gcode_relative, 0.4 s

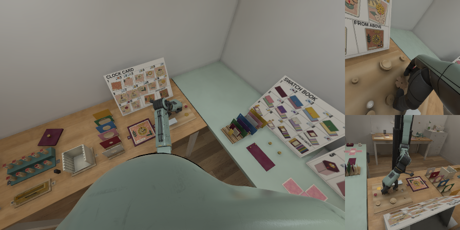R 643 -199 17, 2 -3 -100, 51 -86 4, 29, tips 22 23 129, 22 90 130, 8 53 89, -13 48 80. Base. Camera 98 -21 832, 53 -17 -83, -30 -96 0

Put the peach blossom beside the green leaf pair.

G91 G1 X0.3 Y-0.2 Z-3.4 A0.0 B0.0 C0.0 S28.5
